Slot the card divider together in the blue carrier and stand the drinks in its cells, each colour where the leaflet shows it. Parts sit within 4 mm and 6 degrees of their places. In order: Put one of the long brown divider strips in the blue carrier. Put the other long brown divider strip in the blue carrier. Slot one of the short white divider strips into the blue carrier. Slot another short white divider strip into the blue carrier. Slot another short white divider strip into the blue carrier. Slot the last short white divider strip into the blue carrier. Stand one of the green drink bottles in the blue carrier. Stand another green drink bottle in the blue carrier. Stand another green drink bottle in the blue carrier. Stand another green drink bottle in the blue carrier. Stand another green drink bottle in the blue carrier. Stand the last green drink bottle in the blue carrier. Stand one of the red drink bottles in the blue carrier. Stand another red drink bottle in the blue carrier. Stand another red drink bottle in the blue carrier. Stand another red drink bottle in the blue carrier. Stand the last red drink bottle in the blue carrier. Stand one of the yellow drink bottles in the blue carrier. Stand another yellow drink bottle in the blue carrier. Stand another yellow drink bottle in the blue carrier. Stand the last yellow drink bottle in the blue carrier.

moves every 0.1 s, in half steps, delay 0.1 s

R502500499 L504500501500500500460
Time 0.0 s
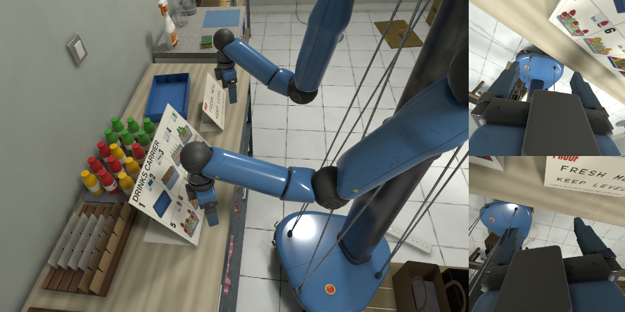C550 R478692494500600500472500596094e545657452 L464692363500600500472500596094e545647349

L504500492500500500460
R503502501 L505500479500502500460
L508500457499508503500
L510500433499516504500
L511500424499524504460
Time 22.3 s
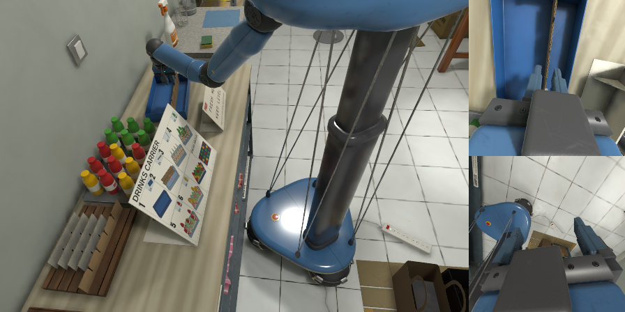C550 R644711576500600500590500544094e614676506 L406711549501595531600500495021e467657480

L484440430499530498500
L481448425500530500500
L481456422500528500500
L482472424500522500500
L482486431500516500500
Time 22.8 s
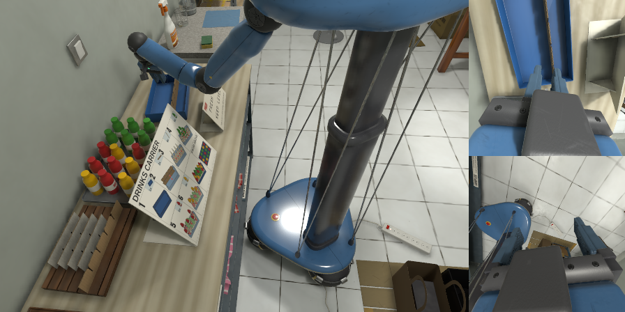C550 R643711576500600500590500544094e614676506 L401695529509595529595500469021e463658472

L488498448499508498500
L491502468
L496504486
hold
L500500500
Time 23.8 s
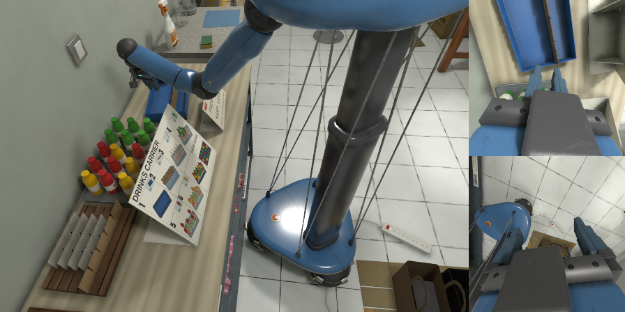C550 R642712576500600500589500545094e613676505 L397694514511595528593500463021e461659466

B468522527
B462525532
B460527534
B461526534
B465523531
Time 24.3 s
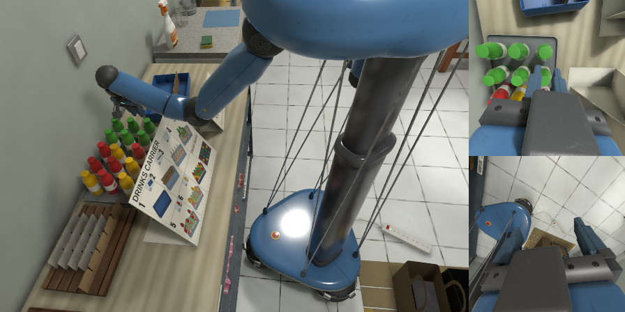C550 R624711559500600500584500555094e605676489 L388694470508595530597500474021e457659434

B472519526
B480513518
B489507510
B496504505
B497508507
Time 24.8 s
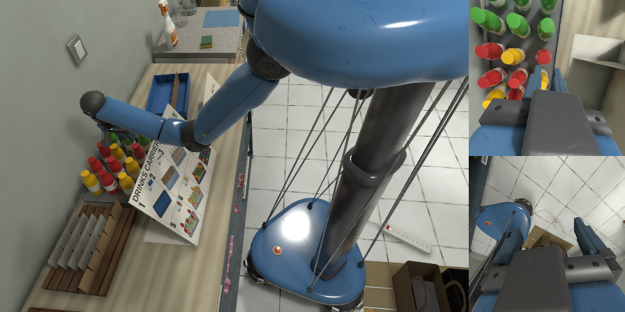C550 R615711549500600501579499561094e599676475 L386694442506595531598500481021e457659407

B492517513
B485526520
B480533526
B478537529
B477539531
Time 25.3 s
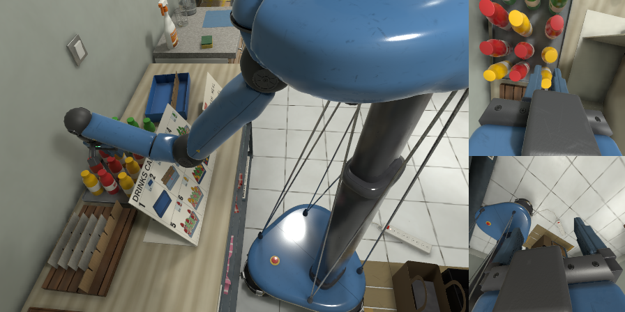C550 R599712540500600500575500566094e591676466 L378694419504595530599500488021e453659391

B477538531
B479535529
B483529524
B487523519
B491516513
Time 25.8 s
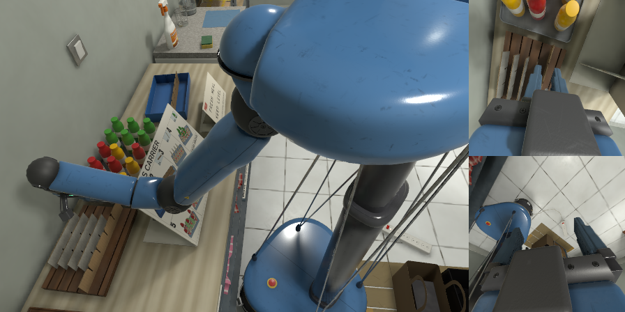C550 R578711522500600500567500574094e577676447 L371694377501595531600500499021e448659356

B496507507
hold
hold
hold
hold
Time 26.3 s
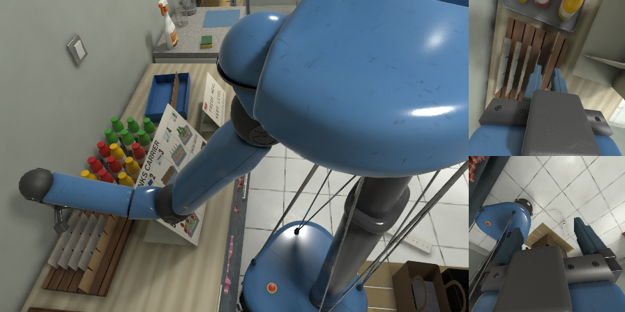C550 R575712520500600500566500575094e574676443 L370694371500595531600500500021e447659349

hold
hold
hold
hold
hold
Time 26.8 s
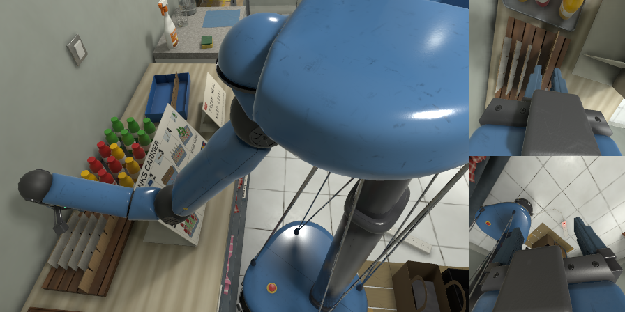C550 R574711519500600500566500575094e574676443 L370694370500595531600500501021e447659349

L504502489
L505512473500502500500
L509536458500510500500
L512560453500516500500
L510574462500516500500
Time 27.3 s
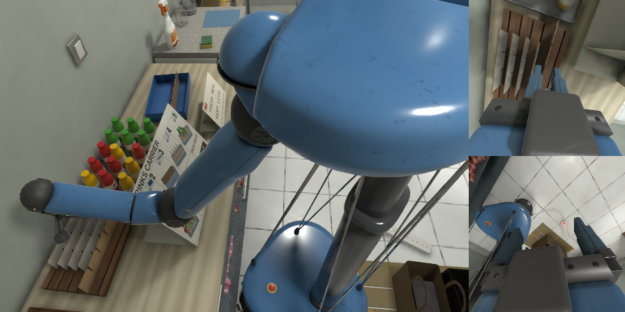C550 R575711519500600500566500575094e574676443 L372700364502595531600500495021e449660347

L506576475500514500500
L504560487498510500500
L501538496
L500518500
L502504500500500502500
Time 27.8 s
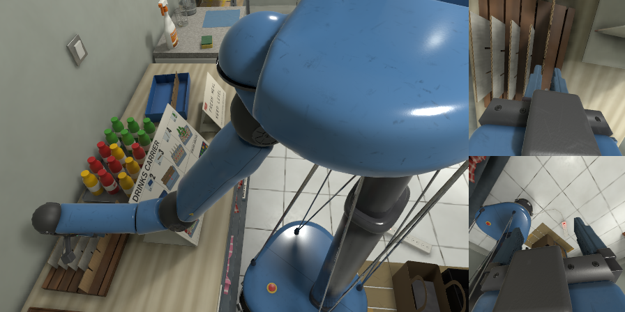C550 R574711519500600500566500575094e574676443 L373715359505595530599499486021e450661344

hold
hold
L500500500
hold
L496508499
L490524500
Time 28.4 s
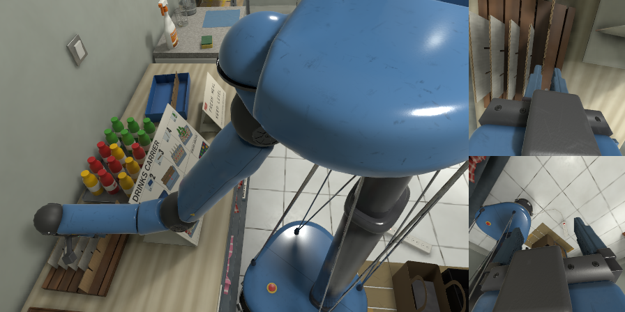C550 R574711519500600500566500575094e574676443 L373716359504595530599500486021e451661344

L490540500
L494552499
L496548499500500500479
L498532500
L500516500
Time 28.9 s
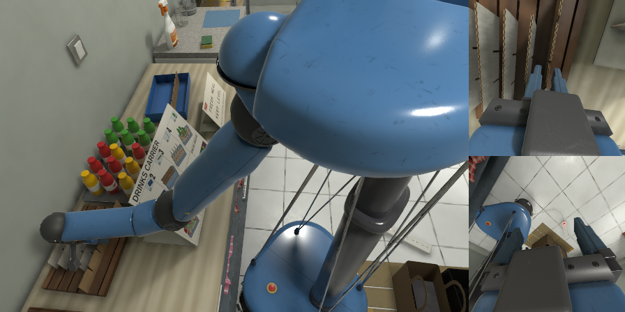C550 R574711519500600500566500575094e574676443 L371727359504595530599500486021e448659344

hold
hold
L500500500
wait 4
L500476500
L500450500
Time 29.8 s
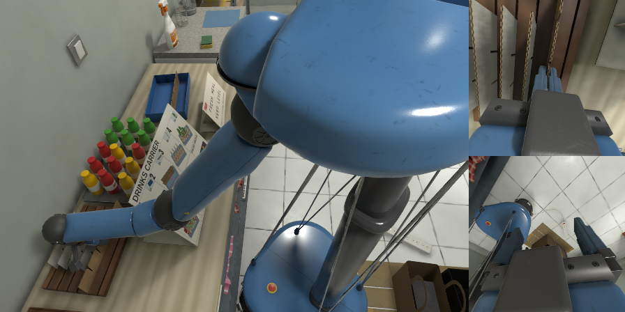C550 R574711519500600500566500575094e574676443 L371729359504595530599500486006e447659344

L502428500
L502414500
L500406500500496498500
L496410501500490498500
L492428499500480500500
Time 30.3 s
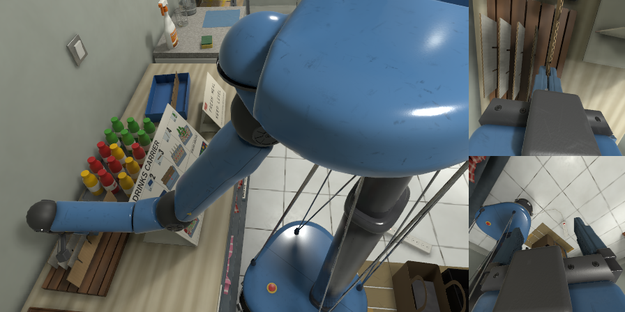C550 R575711519500600500566500575094e574676443 L371709359503595530599500488006e449660344

L489446498500470500500
L487456496500466500500
L483458497498466500500
L477462496498466498500
L470464493500466498500
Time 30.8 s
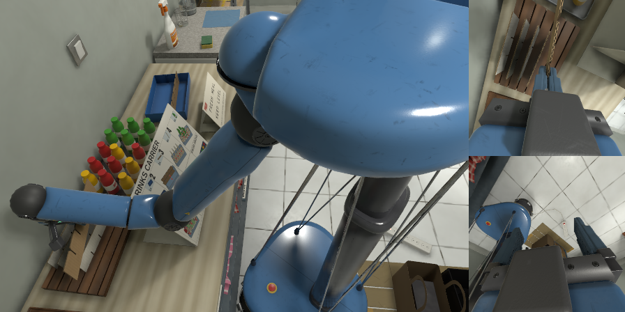C550 R574711519500600500566500575094e574676443 L368693359495596529599500515006e447659344

L464470490500468500500
L461480488498472500500
L466490490498480500500
L473500495500490500500
L485502497
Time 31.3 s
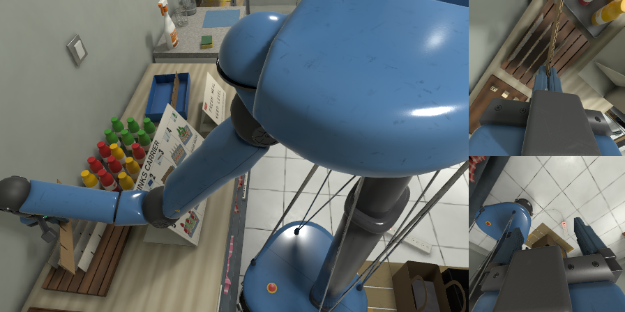C550 R574711519500600500566500575094e574676443 L358687356489596526591500541006e441654344

hold
hold
hold
B500500499
B504493491
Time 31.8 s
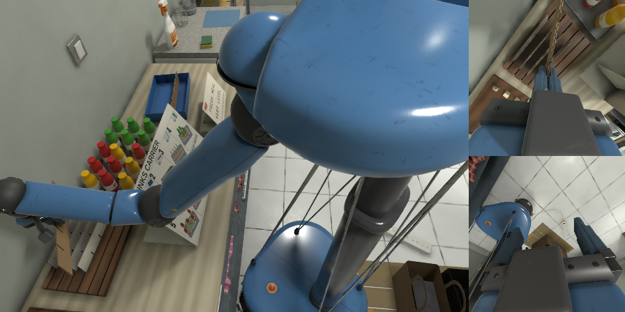C550 R575711519500600500566500575094e574676443 L357687356488596526591500542006e440653344

B512481477
B520468462
B525458450
B527451443
B528450442
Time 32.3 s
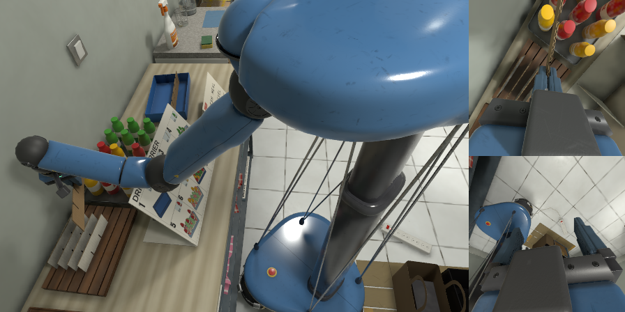C550 R596711532501600501575499566094e584676454 L359687398492596528595499530006e440653370

B526455446
B521463455
B514474467
B507487483
B503497493
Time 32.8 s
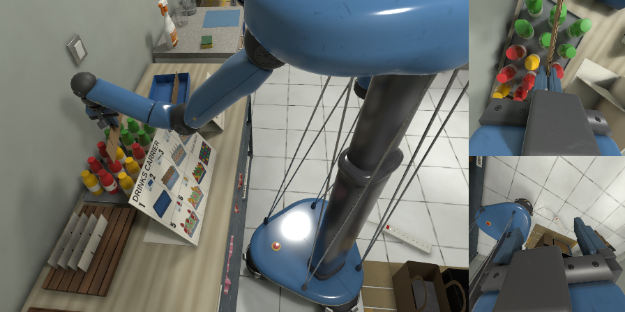C550 R630712547500600500585500552094e605676473 L373686455496596527599500513006e448653416

B506499493
B513495486
B520490478
B526486471
B530483466
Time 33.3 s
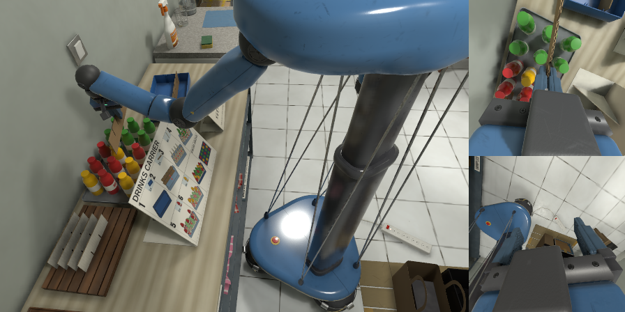C550 R635710548500600501588499548094e607676476 L374687470498596529600499508006e448653428

B533482463
B534482462
B533482462
B531483462
B529484464
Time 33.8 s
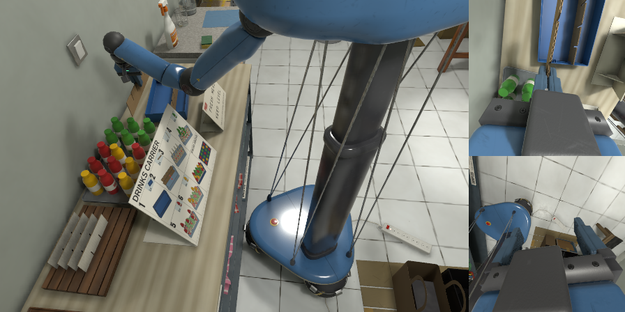C550 R654711558500600500594500534094e616676490 L384687519502596528600500493006e452653465

B527486469
B523488475
B517492481
B510495487
hold
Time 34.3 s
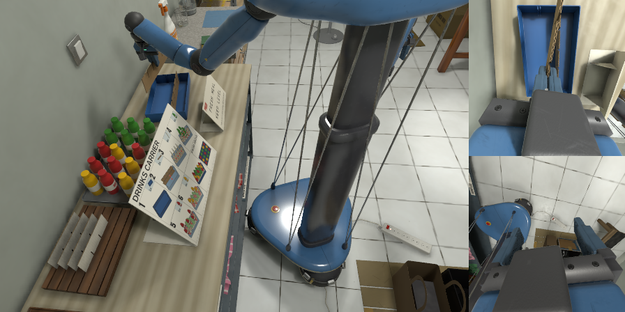C550 R668712563500600500597500525094e624676500 L396687551505596527599500483006e457653492

hold
hold
hold
hold
hold
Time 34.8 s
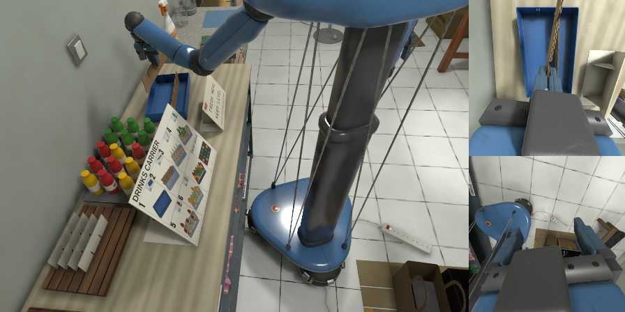C550 R668711562500600500597500524094e624676500 L396687551505596528599500483006e458653494

L493508507500498500500 B500500500
L484522510500496500500
L483550506500488500500
L486576506499480501500
L491590506499476501500
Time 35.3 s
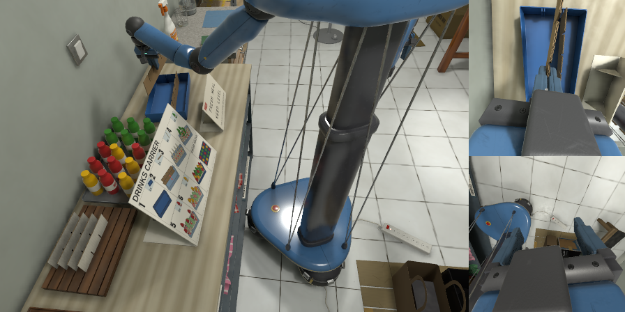C550 R668711562500600500597500524094e624676500 L393695553503596528599499490006e457652495

L496588504499478501500
L499568501499486501500
L500542500
L500518497
L500504497
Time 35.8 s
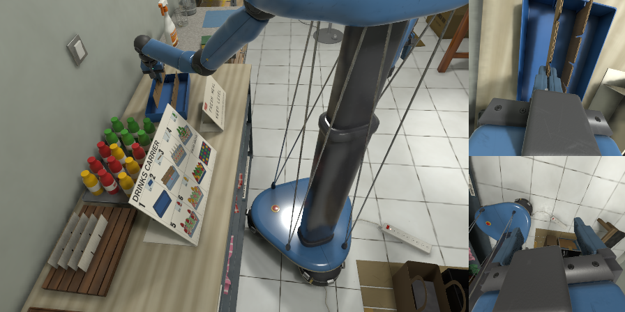C550 R668711562500600500597500524094e624676500 L392713554499596527600500502006e459654494

hold
hold
L500508500
L500514500
L499516499
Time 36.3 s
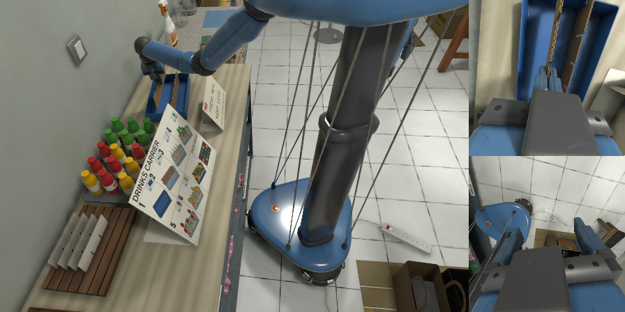C550 R668711562500600500597500524094e624676500 L392714554499596527600500502006e459654494

L500514500
L500508503
L500504508501500501500
L499504507503500500500
L500508503504500499500
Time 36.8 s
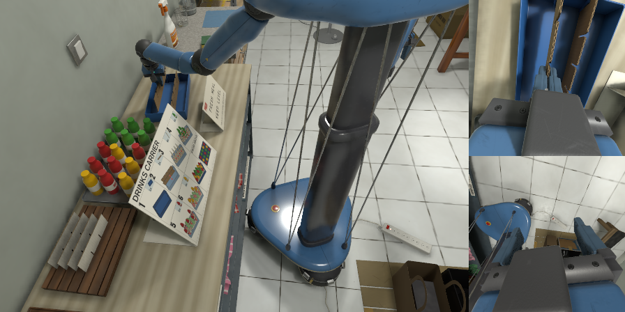C550 R668711562500600500597500524094e624676500 L392717554499596527600501502006e459653495

L500508497504500501500
L501508496504500501500
L500504497
hold
hold
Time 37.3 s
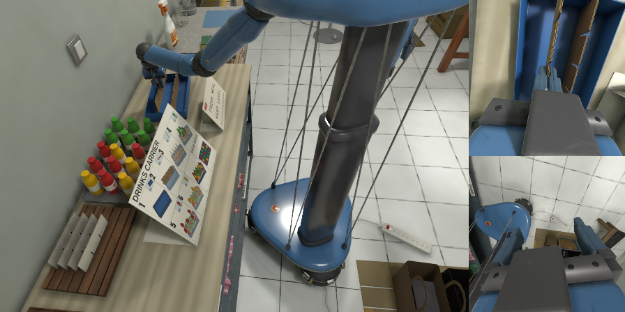C550 R668711562500600500597500524094e624676500 L392719554499595530600500502006e459654493

L500510500
L500524500
L501538499
L501546499
L500536500
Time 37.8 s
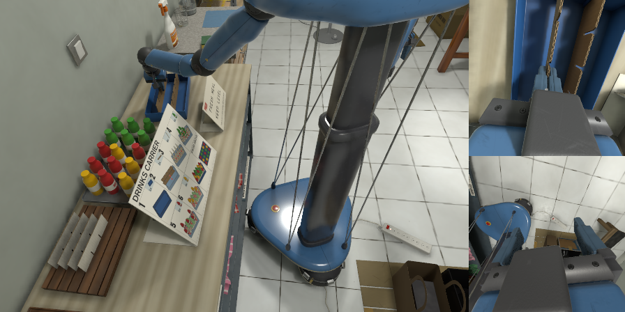C550 R668711562500600500597500524094e624676500 L392725554499595530600500502006e459653494

L500518500500500500511
L500506500
hold
hold
hold
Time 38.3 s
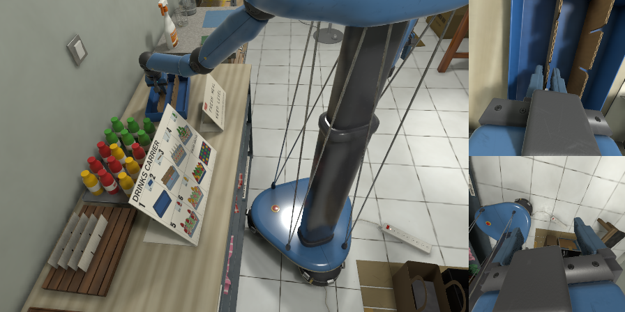C550 R668711562500600500597500524094e624676500 L392729554499595531600500502017e457652495

hold
hold
L501500499
hold
hold
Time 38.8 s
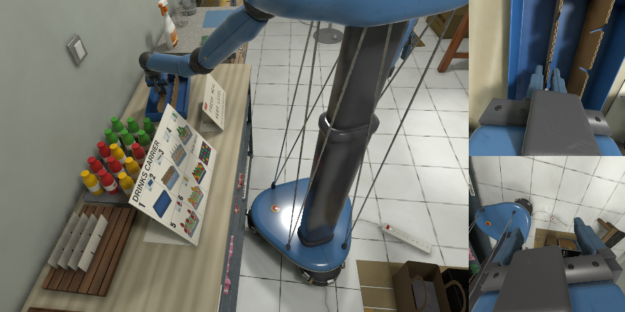C550 R668711562500600500597500524094e624676500 L392729554499595530600500502017e457652495

hold
hold
hold
L500476500
L500450500500502500504
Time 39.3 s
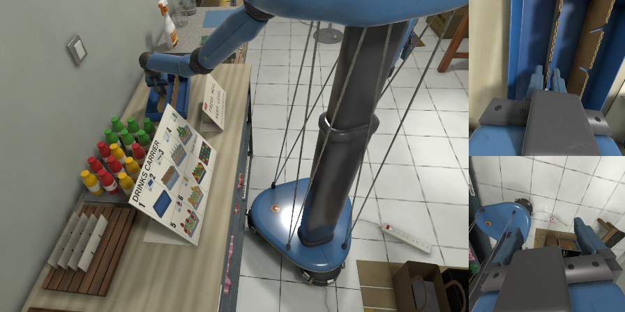C550 R668711562500600500597500524094e624676500 L392729554499595530600500502017e457652495

L500424500500510500500
L501406499500518500500
L503400500500528500500
L503402497499534499500
L504410484499532499500
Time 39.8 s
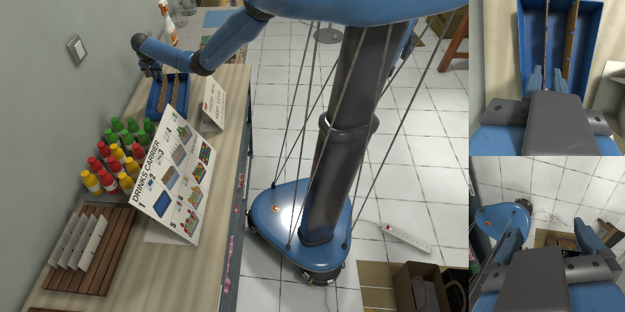C550 R668711562500600500597500524094e624676500 L392706554504595530599501486021e458653493

L509426472501528499500
L510458468501518499500
L507482470
L504496482
hold
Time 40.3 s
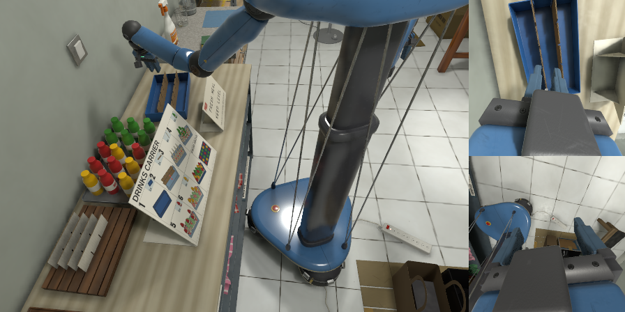C550 R668711562500600500597500524094e624676500 L394692547509595529595500470021e457653491

L500500500
hold
B499500501
B493503506
B483507515
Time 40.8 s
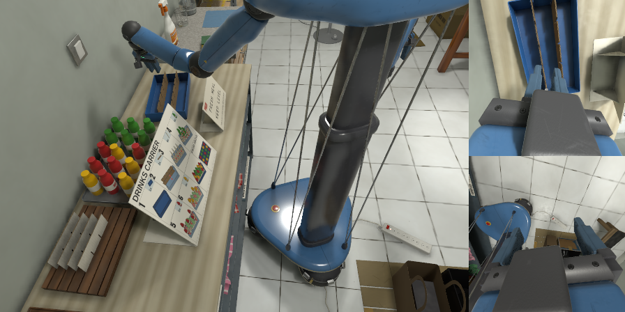C550 R668711562500600500597500525094e624676500 L394693546509595529595500470021e457653491

B470512525
B460515534
B453518540
B450519543
B450518543
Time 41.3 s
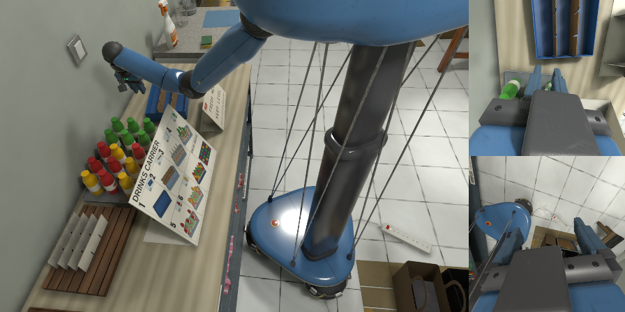C550 R652711552500600500593500536094e617676487 L382693504506595530598500481021e452653461

B455516540
B462514533
B473511524
B484506514
B495503506
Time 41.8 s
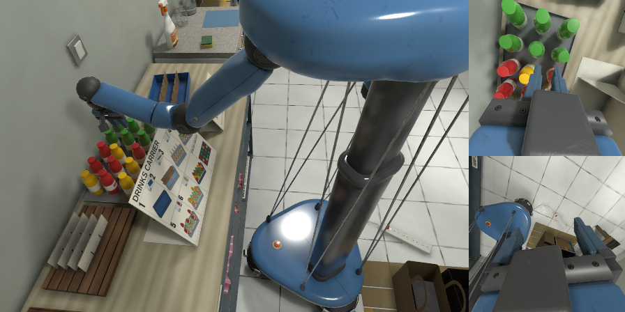C550 R638711539500600501588500547094e610676469 L376692457502595531600500494021e450653420

B496505506
B491512513
B483520521
B477527528
B472531533
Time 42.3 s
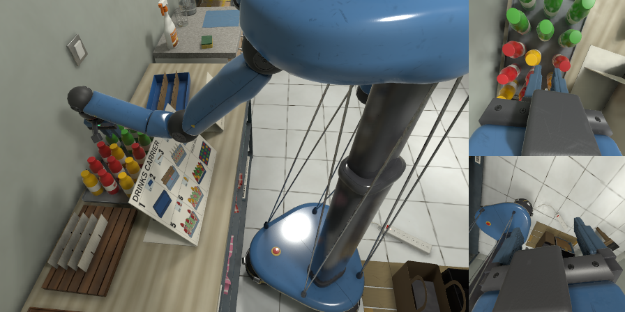C550 R628713537500600499586501552094e606676464 L371693442500596530600500499021e448653408

B469534535
B469534536
B471532535
B473530534
B477526529
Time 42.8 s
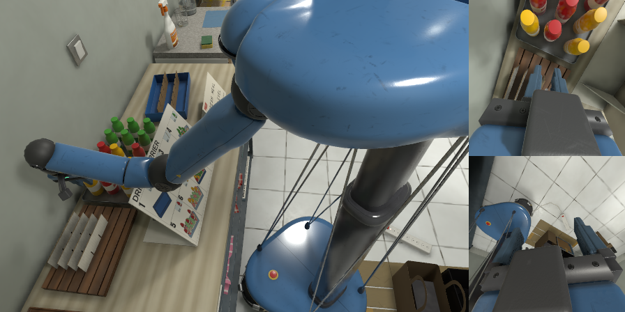C550 R603711519500600500578500563094e591676446 L361693390496595530599500513021e442653369

B482521524
B487515517
B493509509
hold
hold
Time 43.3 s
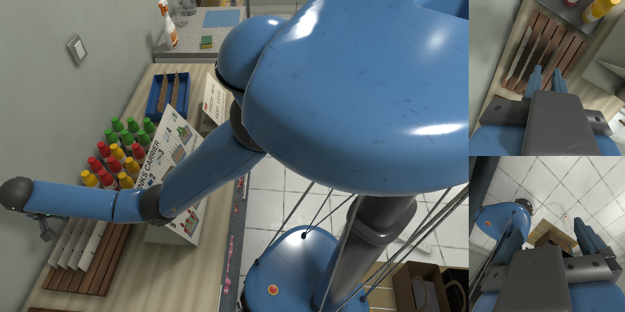C550 R591711509500600501573499568094e583676434 L359693364494595531598500519021e441653346

hold
hold
hold
hold
hold
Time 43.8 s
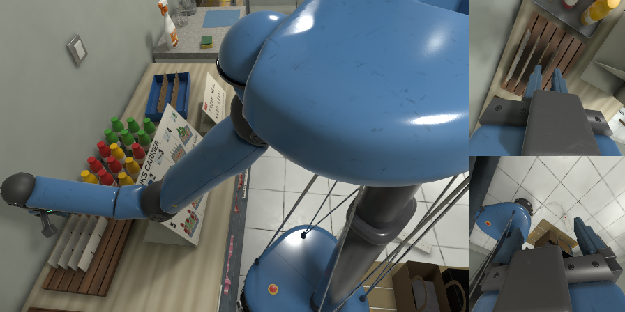C550 R592711510500600500573500568094e583676435 L359693365494595530598500519021e441653347

hold
hold
hold
L506504492500502500500
L514510484500504500500
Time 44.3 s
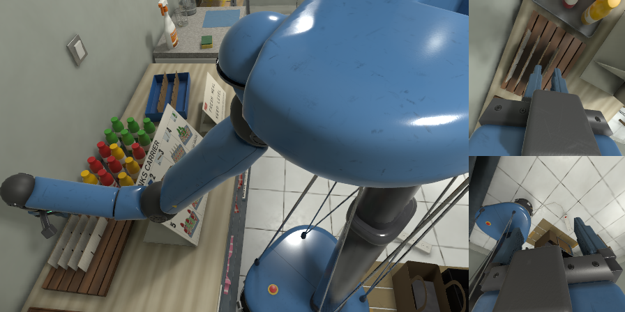C550 R592711511500600500573500568094e583676435 L359693366494595530598500519021e441653347

L517526481500512500500
L520544482500522500500
L517556487500528500500
L512562490500530500500
L509560493500528500500
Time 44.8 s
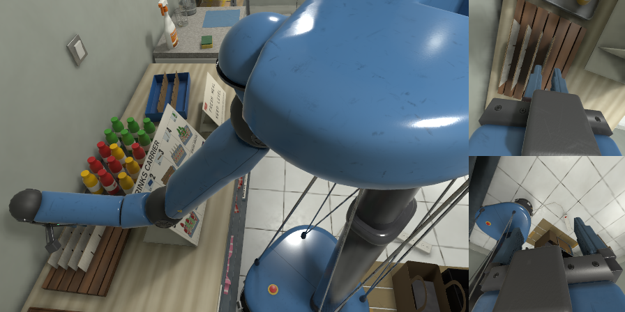C550 R592711510500600500573500568094e583676435 L364703361500595531600500501021e443656345

L505556495500524500500
L503544497500514500500
L502528499
L500512500
L500502500
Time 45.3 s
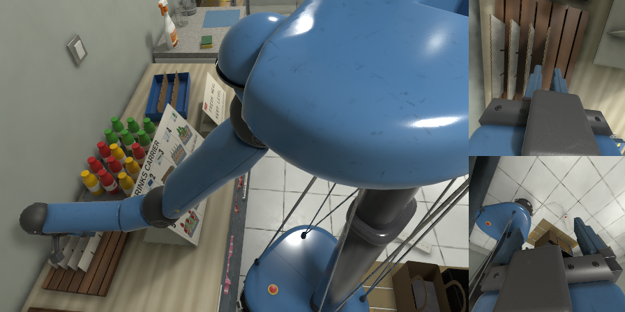C550 R592711510500600500573500568094e583676435 L365716360504595531599500486021e442654344

hold
hold
L494516500
L487534499
L492548500
L496552501498502501479
